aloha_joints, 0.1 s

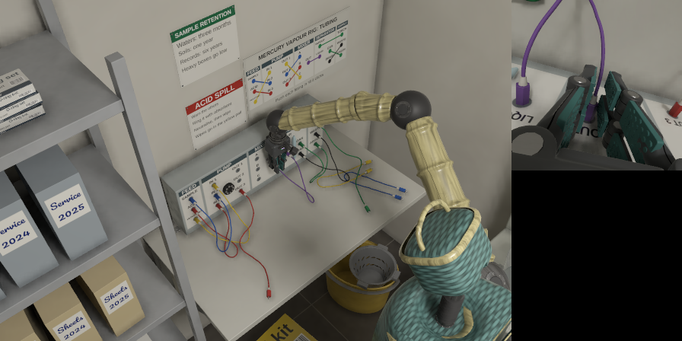R joints 130 22 26 79 -42 -58 27, 907 -261 126, 10 -1 -99, 7 100 0, 13. Torso joints 577. Base. Camera -166 687 1539, 56 -44 -71, -67 -74 -7
[2.264, 0.384, 0.460, 1.375, -0.727, -1.005, 0.479, 0.12, 0.577, 0.000, 0.000, 0.000]

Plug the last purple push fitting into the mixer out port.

[2.264, 0.387, 0.463, 1.377, -0.722, -1.012, 0.476, 0.23, 0.577, 0.000, 0.000, 0.000]
